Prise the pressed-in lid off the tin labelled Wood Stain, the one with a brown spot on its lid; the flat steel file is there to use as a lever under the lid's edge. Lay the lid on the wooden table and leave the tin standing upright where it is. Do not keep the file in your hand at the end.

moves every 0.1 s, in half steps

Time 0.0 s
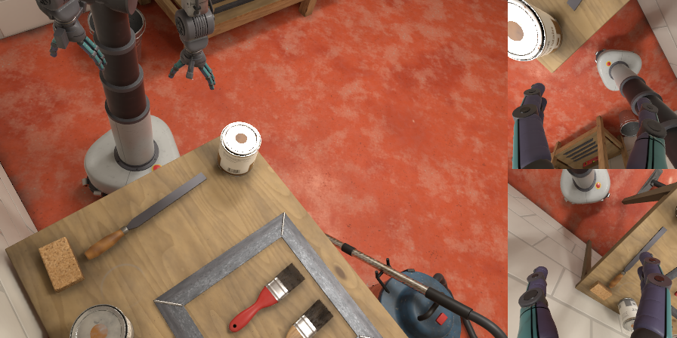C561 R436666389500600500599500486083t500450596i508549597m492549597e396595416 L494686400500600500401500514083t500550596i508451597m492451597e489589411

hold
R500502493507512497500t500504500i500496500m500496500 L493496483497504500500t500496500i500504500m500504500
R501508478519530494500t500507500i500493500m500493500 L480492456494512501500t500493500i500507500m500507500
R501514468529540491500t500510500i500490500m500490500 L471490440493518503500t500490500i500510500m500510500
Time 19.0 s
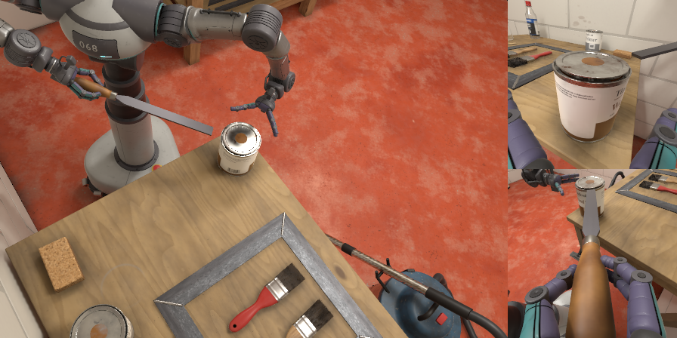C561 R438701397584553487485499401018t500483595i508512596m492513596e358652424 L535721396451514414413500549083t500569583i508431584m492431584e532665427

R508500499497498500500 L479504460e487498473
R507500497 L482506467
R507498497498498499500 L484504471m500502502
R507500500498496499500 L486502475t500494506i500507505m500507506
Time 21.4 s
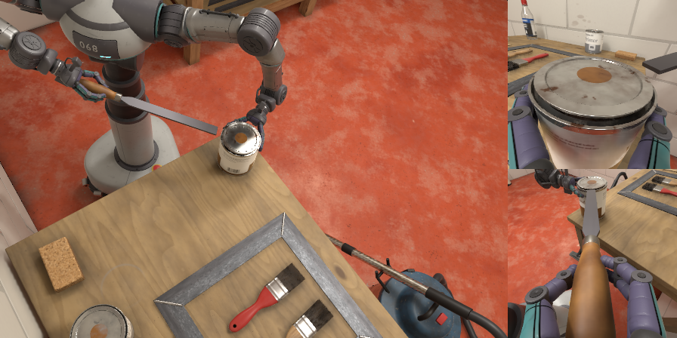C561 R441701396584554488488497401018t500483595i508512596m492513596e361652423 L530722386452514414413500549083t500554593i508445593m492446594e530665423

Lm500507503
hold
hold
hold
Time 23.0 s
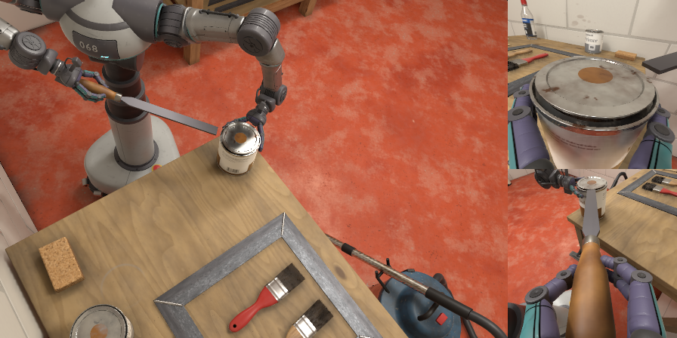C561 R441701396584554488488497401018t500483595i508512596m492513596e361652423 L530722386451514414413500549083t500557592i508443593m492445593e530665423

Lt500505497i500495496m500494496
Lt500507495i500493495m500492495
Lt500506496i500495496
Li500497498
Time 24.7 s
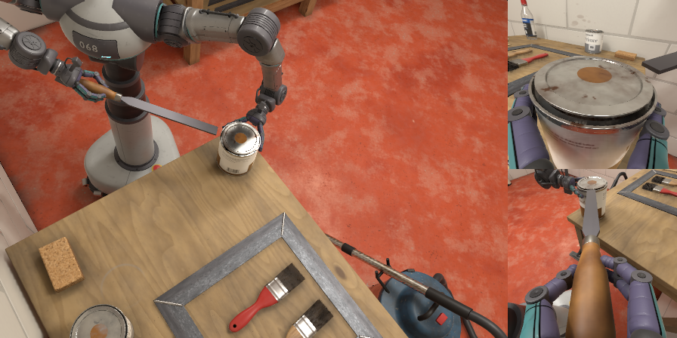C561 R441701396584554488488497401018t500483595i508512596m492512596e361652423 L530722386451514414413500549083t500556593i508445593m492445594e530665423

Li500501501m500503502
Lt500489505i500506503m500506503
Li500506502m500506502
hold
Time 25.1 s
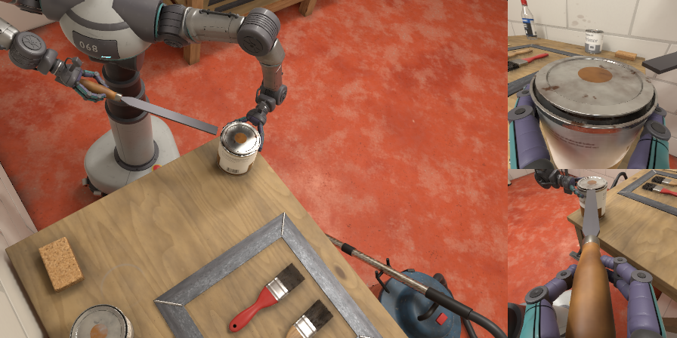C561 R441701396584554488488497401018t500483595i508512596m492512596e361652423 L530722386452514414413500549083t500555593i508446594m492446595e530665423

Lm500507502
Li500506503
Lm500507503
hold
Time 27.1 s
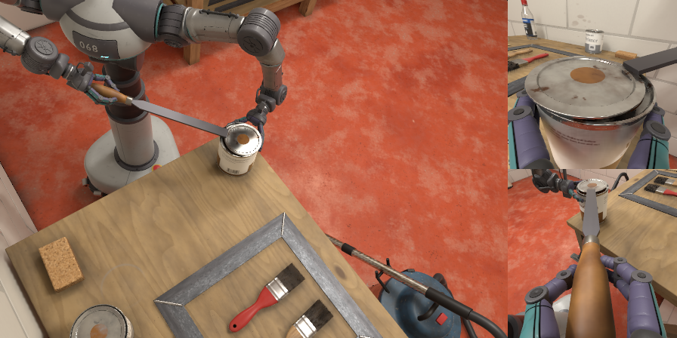C561 R448702394584553489488499401018t500483595i508512596m492512596e366653418 L530722386452514414413500549083t500554594i508446594m492447595e530665423

R497496500
hold
hold
hold
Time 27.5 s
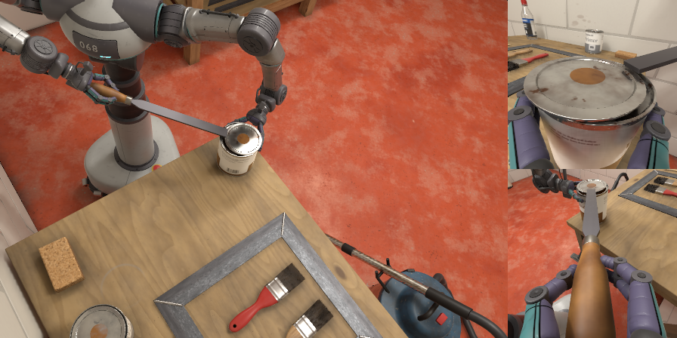C561 R447701395584553489488499401018t500483595i508512596m492512596e366653419 L530722386452514414413500549083t500554593i508446594m492447595e530665423

R492496504500502500500 Lm500507503
R484494506
R479496505
R480498503
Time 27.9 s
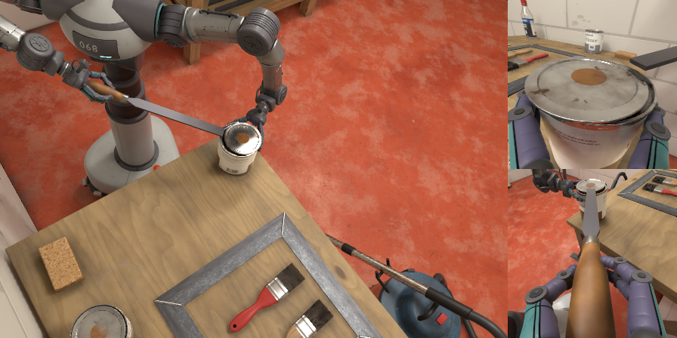C561 R445701395584554488487499401018t500483595i508512596m492512596e364652421 L530722386451514414413500549083t500555593i508447595m492448595e530665423

R488498503
Lt500491504i500505502m500505502
hold
hold
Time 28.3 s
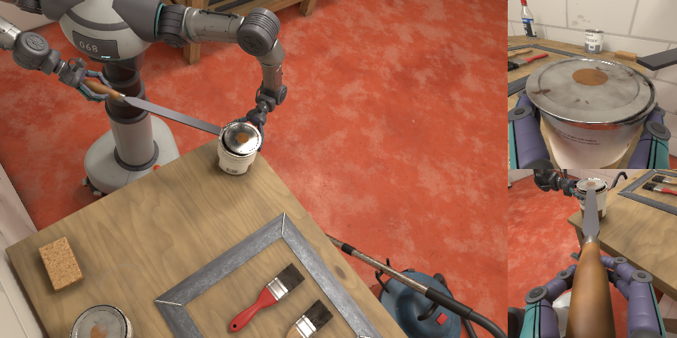C561 R443701396584554488487499401018t500483595i508512596m492512596e362652422 L530722386451514414413500549083t500555593i508447595m492448595e530665423

hold
R496516499500500493500 Lt500493503i500504502m500504502
R494532498498500489500 Lt500498501i500501500m500501500
R496524499499500492500 Lt500501500i500499500m500499500
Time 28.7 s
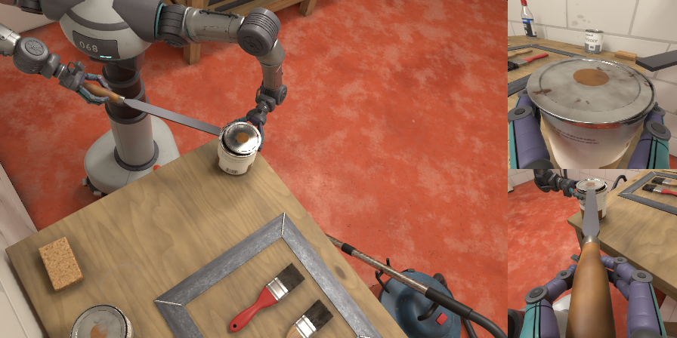C561 R442704396586550488487499401018t500483595i508512596m492512596e360657419 L530722386451514414413500549083t500555593i508447595m492447595e530665423

R499510502 Lt500501499m500499499
R507506500498500496500 Lt500501499i500499499
R511510498499500494500 L502500504i500499499m500499499
R510516497500500493500 L512500521t500503498i500497498m500496498
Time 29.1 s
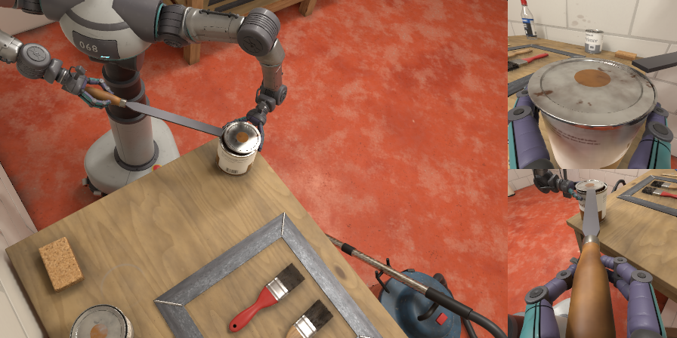C561 R443706395587548488487499401018t500483595i508512596m492512596e359662416 L530722386451514414413500549083t500557592i508446594m492447595e530665423

R506520499499500492500 L522500538i500497498m500495497
R508518499499500492500 L525498547t500502499m500497498
R514514498499500494500 L527498549t500499500
R518512498499500494500 L528500550t500499501
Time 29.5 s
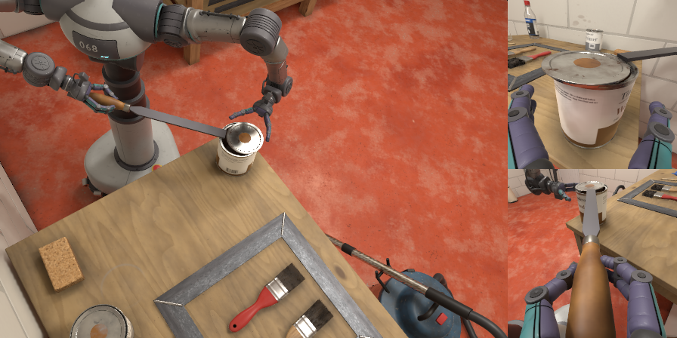C561 R446711395589543488487499401018t500483595i508512596m492512596e358669413 L535722395452514414413500549083t500559591i508443592m492443592e532667425

R518512498499498494500 L526500546
R518510498499500494500 L515498528
R517510497499500494500
R511506498
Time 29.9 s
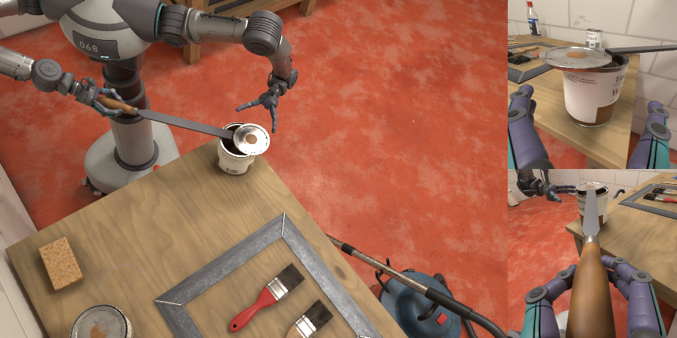C561 R450713394591540488487499401018t500483595i508512596m492512596e360675409 L539722401452514414413500549083t500558591i508443592m492443592e534668427

L500500500
hold
hold
R478494504 L500496503496496482500t500495503i500501501m500502501
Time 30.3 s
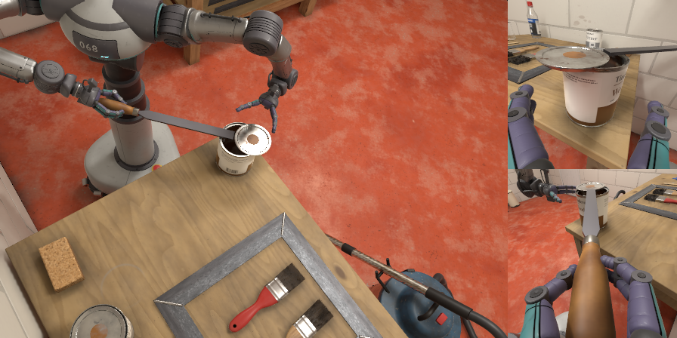C561 R450713394591539488487499401018t500483595i508512596m492512596e361675409 L539722401452514413413502549083t500558592i508443592m492443592e534669427

R457490506 L503492507493494465500t500492504i500505503m500505503
R440492509 L501490508492492460500t500489504i500508505m500508505
R433496504 L501492508490492459500t500489502i500510504m500511504
R437510485500502500500 L503492510490492459500t500492501i500511502m500512502
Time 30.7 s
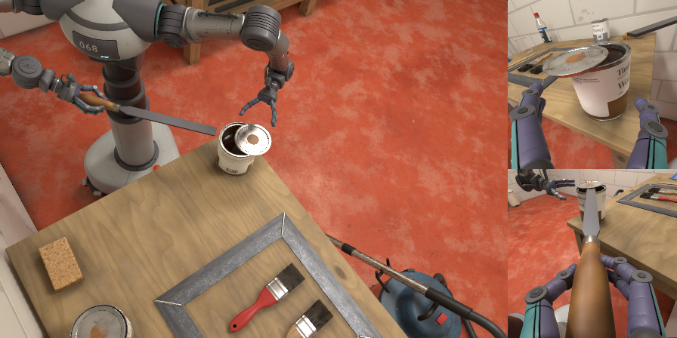C561 R437712395591539488487499401018t500483595i508512596m492512596e351674417 L539721403463521410415531542082t500545596i508452597m492452597e532664426

R451524465500504500500 L503490510490492459500i500511501m500511501
R479536440500504500500 L503490507489492460500t500498500i500511500m500510500
R506544423498504499500 L503492507489492460500t500496500i500511500m500510500
R529546415498504499500 L503494507492492460500t500493500i500511500m500511500
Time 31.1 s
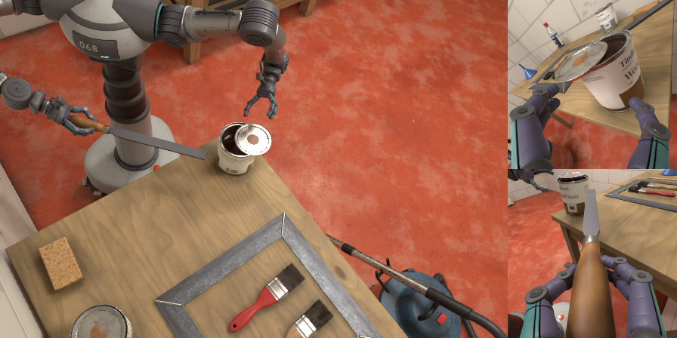C561 R434721381591539485484499401018t500483595i508512596m492512596e351680415 L540719405476524406426559534064t500541596i508465597m492465597e530661426

R542546414500506500500 L501492506492492460500t500492500i500511500m500511500
R549542417500506500500 L500492503489492460500t500492500i500510500m500510500
R555540419500504497500 L501494498489492460500t500492500i500505500m500505500e495496497
R560538423500504497500 L501496496492492460500t500492500i500503500m500503500
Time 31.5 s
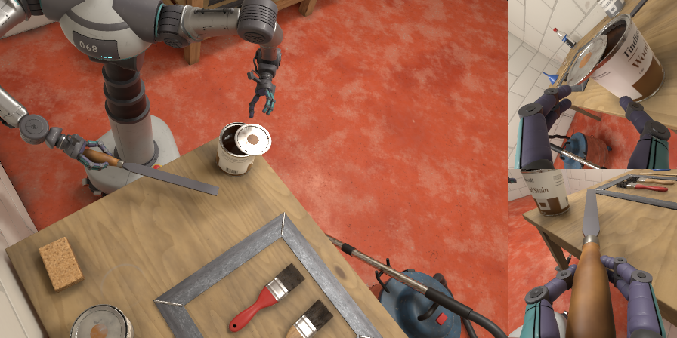C561 R445731363590539482481499402018t500483595i508512596m492512596e366690405 L541718405489523403446580525045t500531596i508475597m492475597e529659426

R562532431 L499496494492492460500t500492500i500502500
R542516459500504500500 L499494494489492460500i500508499m500508499
R515504486 L499494494489494460500t500502500i500501500m500501500
L498496496490494459500t500501500
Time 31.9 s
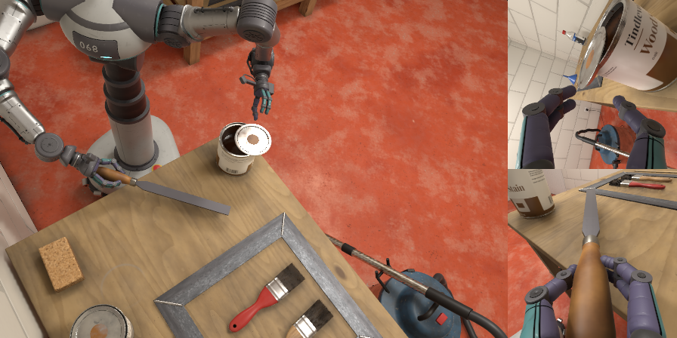C561 R452734356590539480479499402018t500483595i508512596m492512596e379695401 L541717403500517402471594517037t500527597i508479597m492479597e528658427

L499496494492492460500t500495499i500501500m500501500
L502496494490492463500t500497500i500498500m500499500e502510487
L501494496492494467500t500498500m500499500e492532445
R500498500 L500498497496496478500i500498500e488534437
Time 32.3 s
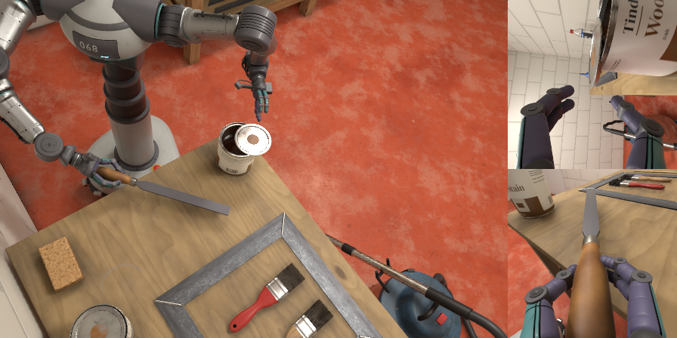C561 R452734356590539480479499402018t500483595i508512596m492512596e379695401 L541716402509510401496599510035t500524596i508477597m492478597e528661422

hold
L500498500498500499500
hold
L500500500
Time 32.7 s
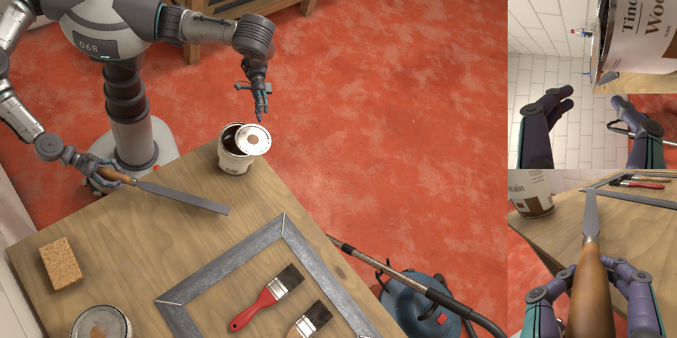C561 R452734355590539480479499402018t500483595i508512596m492512596e379695401 L541716402510509401498600509036t500524596i508477597m492477597e527664418

R513506489500500497500 L501502488
R531518473 L502502470498498499500
R534526473 L504502461e495486504
R519526484 L504502461
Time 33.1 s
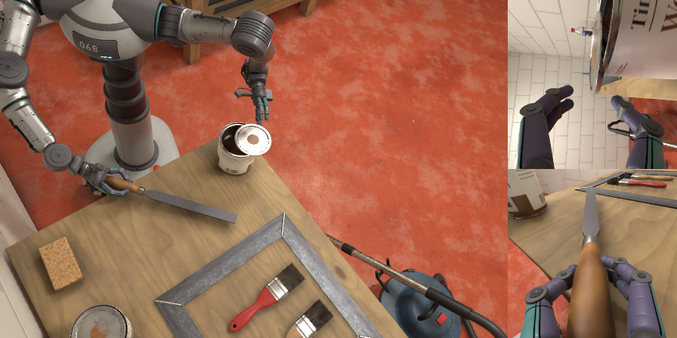C561 R458738351590538480479499402018t500483595i508512596m492512596e387699401 L542716396511509401499600509036t500524596i508477597m492477597e526662418

R505526496t500534476m500470479 L503502465
R500526500 L502502470
R500518500 L502502480
R500508500 L501500491
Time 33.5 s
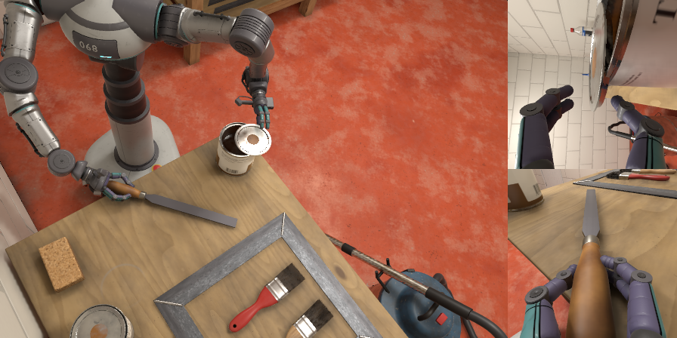C561 R458743351590538480479499402018t500483595i508512596m492512596e391704401 L542717390510509401499600509036t500524596i508477597m492477597e525661418

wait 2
Rt500527486i500478489m500477487 Lt500497500i500502500m500502500
Rt500509498i500493498m500492498 Lt500495500i500505500m500505500
Rt500499500i500500501m500500501 Lt500495500m500505500
Ri500501500m500501500 Lt500494500i500505500m500505500
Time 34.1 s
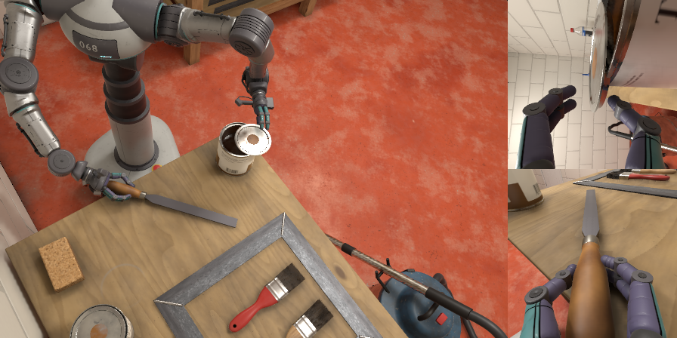C561 R458743351590538480479499402021t500481596i508513597m492514597e391704401 L542717390510509401499600509028t500520596i508480597m492481597e525661418

Rt500500499 Lt500494500i500505500m500505500
R502500501i500501499m500500499 Lt500494500i500505500m500505500
Rt500498499i500503499m500503499 Lt500494500i500505500m500505500
Rt500494500i500510500m500510499 Lt500494500i500505500m500505500
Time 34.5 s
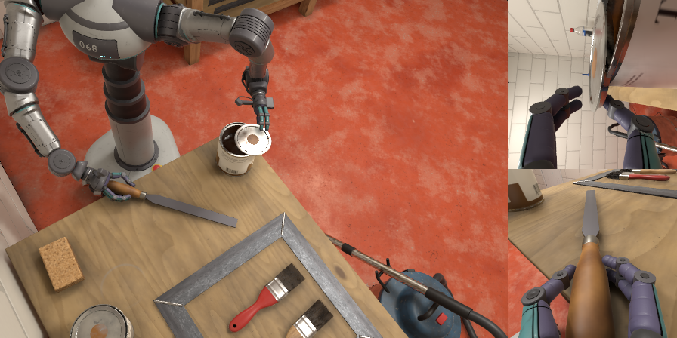C561 R458743351590538480479499402025t500479595i508515596m492515597e391704402 L542717390510509401499600509016t500513596i508486597m492486597e525661418

Rt500489500i500513500m500514499 Lt500494500i500505500m500505500
Rt500490501i500512501m500512501 Lt500494500i500505500m500505500
Rt500494500 Lt500494500i500505500m500505500
Rt500499500m500503500 Lt500494500i500505500m500506500
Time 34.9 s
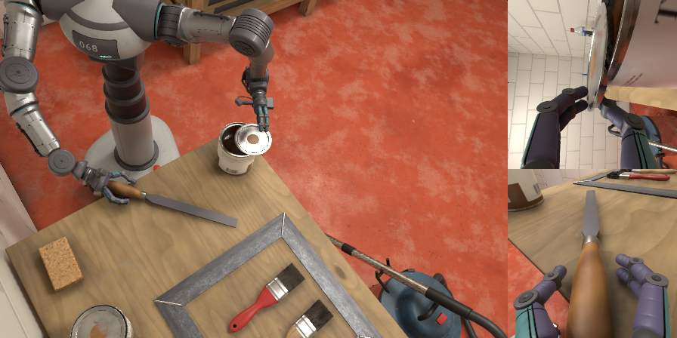C561 R458743351590538480479499402048t500469596i508528597m492529597e391704401 L542717390510509401499600509003t500506597i508491597m492492597e525661418

R494498501t500501500m500501500 Li500505500m500506500
R478490504 Lt500498499i500503499m500502499
R461482509 L500494500t500483489i500513493m500513493
R452474512 L504478498t500472475i500523485m500523484
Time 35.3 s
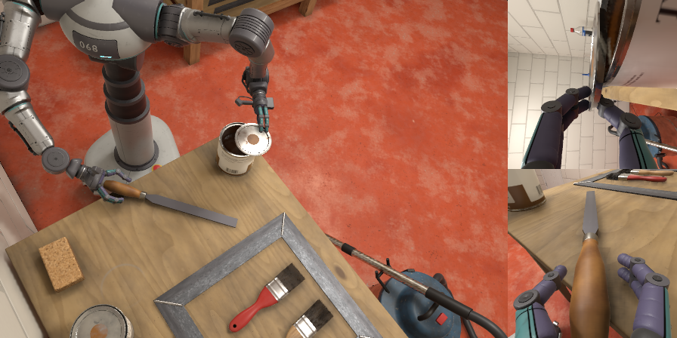C561 R454741352590538480479499402048t500470596i508529597m492530597e385702401 L542717390510509401499600509000t500504597i508494597m492494597e525661417

R449468513 L509464494500502500500t500468465i500527479m500528478
R447462512 L514464483503506500500t500469466
R446454513 L519470467507508497500t500470468i500527479m500528478
R445448515 L522482445510512497500t500471470i500528479
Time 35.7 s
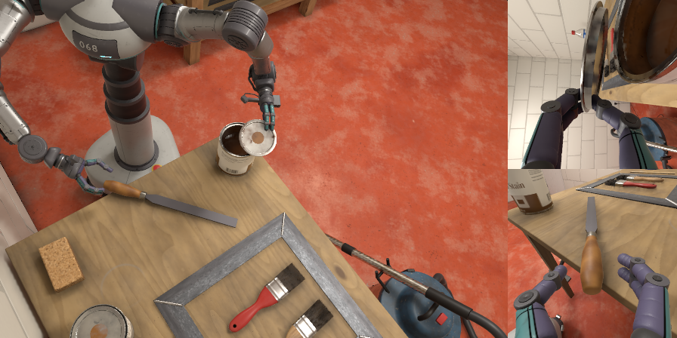C561 R443733354590538480479499402048t500470596i508529597m492530597e372694403 L545710386507511401500599511000t500501594i508493597m492494597e520655416

R449448513 L525494424512518497500t500472471m500529477
R471468506 L527502414515522496500
L529506412518522496500
L525514424518524496500
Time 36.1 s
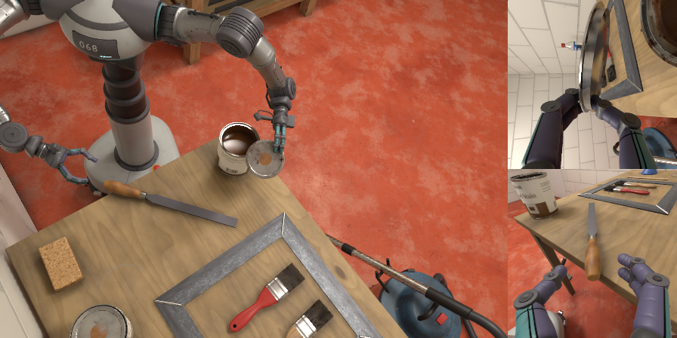C561 R436726356590538480479499402048t500470596i508529597m492530597e365688405 L551710368492522403505597522000t500501594i508493597m492494597e518658411

L520522441518526496500
L515532462521526495500
R499498502 L509540477521526495500
L505544486521526495500
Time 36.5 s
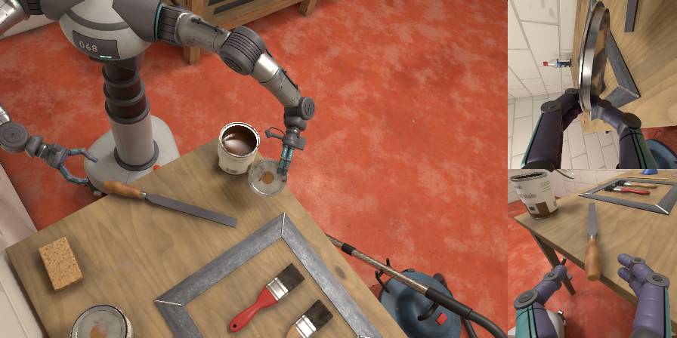C561 R436726356590538480479499402048t500470596i508529597m492530597e365688405 L554717359475537410514593534000t500501594i508493597m492494597e522667408

L503546492521528495500t500472472i500529478
L503546495519526494500
L503544495518522496500
L503540495515516496500
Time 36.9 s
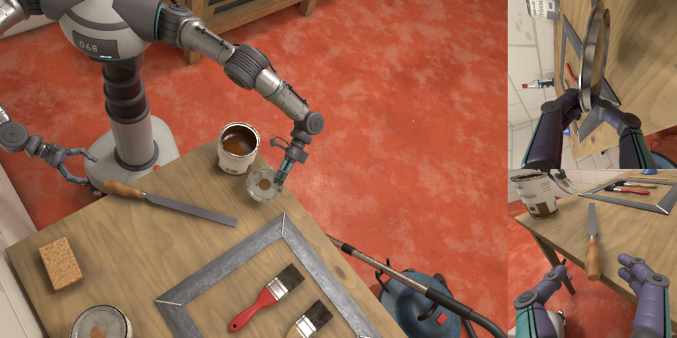C561 R436726356590538480479499402048t500470596i508529597m492530597e365688405 L554727357460550423524586544000t500501595i508494597m492494597e525679407

L502536497511510495500
L501534498508504496500
R500500500 L500532500507502497500
L500530500505500496500
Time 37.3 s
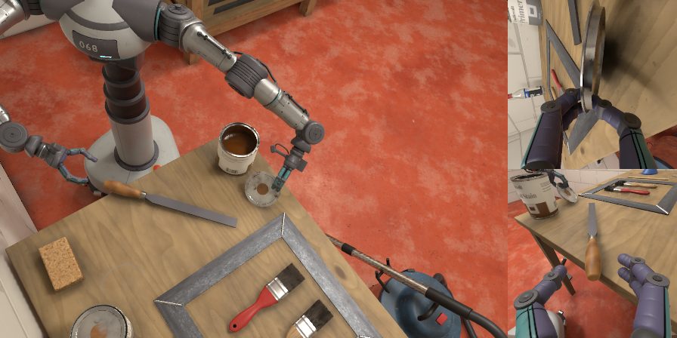C561 R436726356590538480479499402048t500470596i508529597m492530597e365688405 L555735357458556429529583549000t500502595i508493597m492494597e527687407

L500528500505500496500
L498518499
hold
hold
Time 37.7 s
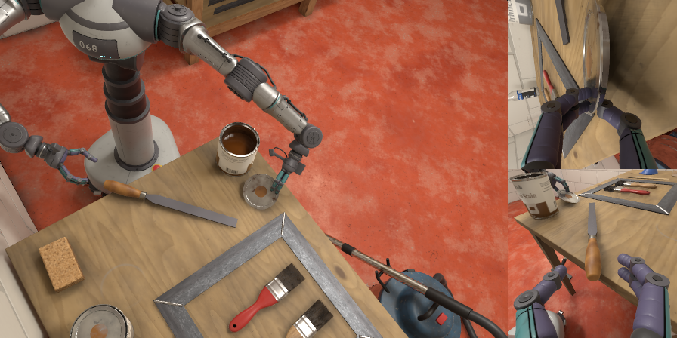C561 R436726356590538480479499402048t500470596i508529597m492530597e365688405 L555739357459558430530581550000t500503596i508494596m492495596e527689407

L500500500501500498500i500526481m500526481
L498504499509500494500t500483489i500514493m500514493e491498489
L498508499517500490500t500501500i500501500m500501500
L498508496521498488500i500499500m500499500
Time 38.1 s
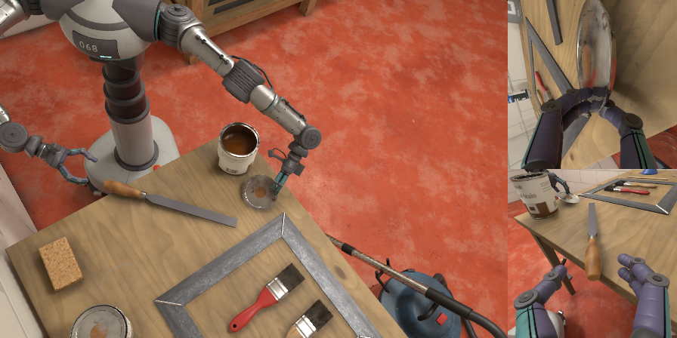C561 R436726356590538480479499402048t500470596i508529597m492530597e365688405 L555740357462566435534575557001t500506597i508495596m492495596e525689406

L498506496521498488500t500499499
L496504495522500486500t500498499i500498500m500499500
L497502493523500485500t500499499i500498500m500498500
L496500492523500485500t500503499i500495500m500494500
